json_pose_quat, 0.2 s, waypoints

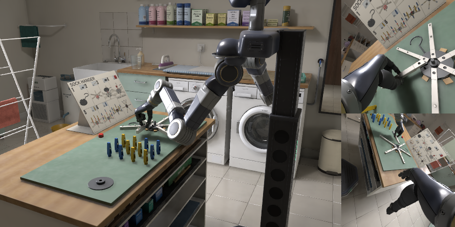R 270 -402 172, 0 0 -100, 71 71 0, 96, tips 15 -12 123, 21 106 124, 4 106 125, -13 107 122, -28 104 102. L 537 74 66, 0 1 -100, -100 -7 0, 3, tips 15 -33 124, 16 -58 125, 7 -45 63, -10 -43 56, -22 -42 50. Base. Camera -248 1390 603, 42 -86 -30, -90 -43 -1
{"right": {"position": [0.270, -0.402, 0.172], "rotation": [0.001, 0.381, 0.924, 0.002], "gripper": 0.096, "thumb": [0.015, -0.012, 0.123], "index": [0.021, 0.106, 0.124], "middle": [0.004, 0.106, 0.125], "ring": [-0.013, 0.107, 0.122], "little": [-0.028, 0.104, 0.102]}, "left": {"position": [0.537, 0.074, 0.066], "rotation": [0.002, -0.732, 0.682, 0.003], "gripper": 0.003, "thumb": [0.015, -0.033, 0.124], "index": [0.016, -0.058, 0.125], "middle": [0.007, -0.045, 0.063], "ring": [-0.010, -0.043, 0.056], "little": [-0.022, -0.042, 0.050]}, "base": [0.000, 0.000, 0.000]}

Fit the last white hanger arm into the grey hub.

{"left": {"position": [0.537, 0.070, 0.052], "rotation": [0.004, -0.728, 0.686, 0.002], "gripper": 0.000, "thumb": [0.016, -0.043, 0.121], "index": [0.017, -0.050, 0.122], "little": [-0.021, -0.042, 0.050]}}
